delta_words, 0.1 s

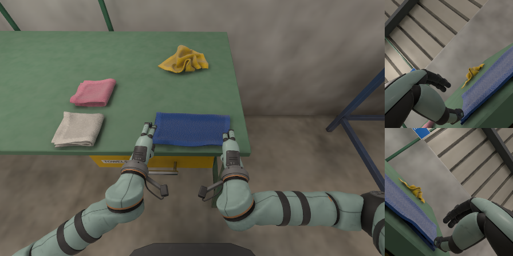R 99 477 297, 5 70 71, 5 -72 70, 28, tips 13 19 105, 17 59 106, 4 60 105. L -120 478 310, 5 70 71, -5 72 -70, 49, tips 13 -19 105, 18 -80 106, 4 -81 105. Base. Head 0 45. Camera 1341, 0 80 60, 100 0 0

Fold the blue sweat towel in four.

R up 17 near 5 tipnear 6 tipleft 1 close 1t500500500i500500500m500500500 L up 18 near 4 tipnear 7 tipleft 1 close 1t500500500i500501500m500500500 B500500500 E500501
